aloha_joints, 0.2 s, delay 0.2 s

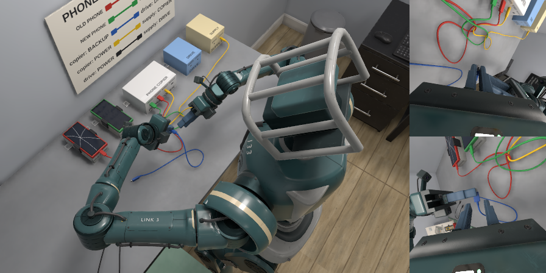R joints 52 47 -65 130 58 -54 84, 397 -25 145, 33 67 -66, 1 -70 -71, 29. L joints 88 41 -103 107 110 -37 53, 431 15 122, 1 -70 -71, 2 -71 70, 8. Torso joints 434. Base. Camera -4 475 1122, 27 -44 -85, -80 -60 5
[1.528, 0.723, -1.805, 1.870, 1.918, -0.643, 0.919, 0.07, 0.910, 0.826, -1.136, 2.263, 1.017, -0.945, 1.468, 0.26, 0.434, 0.000, 0.000, 0.000]

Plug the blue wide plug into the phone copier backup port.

[1.521, 0.719, -1.798, 1.865, 1.925, -0.644, 0.905, 0.00, 0.909, 0.819, -1.139, 2.258, 1.010, -0.946, 1.471, 0.26, 0.434, 0.000, 0.000, 0.000]
